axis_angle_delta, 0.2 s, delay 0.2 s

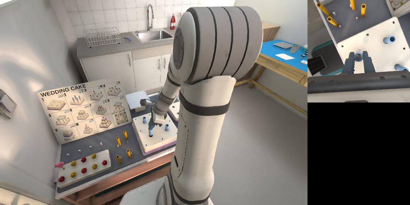R 404 -17 170, 11 33 -94, 95 -31 0, 19. Base. Camera 1 121 744, 68 -26 -69, -36 -93 0

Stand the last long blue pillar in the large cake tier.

position: 0.0 0.0 -0.5; rotation: -0.28 -0.84 -0.46 0.1; gripper: 1.3
